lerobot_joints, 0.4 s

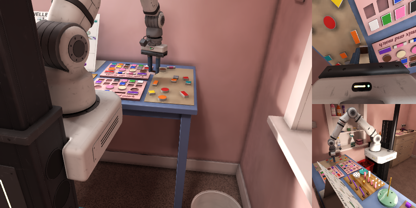R joints 15 41 105 -1 34 1, 571 -135 839, 0 0 -100, 26 97 -1, 25. Torso joints 500. Base. Camera -483 -346 1229, 87 16 -47, 20 -98 2
{"j1.pos": 14.7, "j2.pos": 40.9, "j3.pos": 105.1, "j4.pos": -0.6, "j5.pos": 34.2, "j6.pos": 0.7, "grip.pos": 23, "t1.pos": 499.5, "forward.pos": 0.0, "left.pos": 0.0, "turn_left.pos": 0.0}

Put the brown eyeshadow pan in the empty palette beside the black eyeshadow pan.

{"j1.pos": 6.4, "j2.pos": 35.3, "j3.pos": 117.5, "j4.pos": 0.3, "j5.pos": 27.4, "j6.pos": 0.5, "grip.pos": 18, "t1.pos": 499.5, "forward.pos": 0.0, "left.pos": 0.0, "turn_left.pos": 0.0}
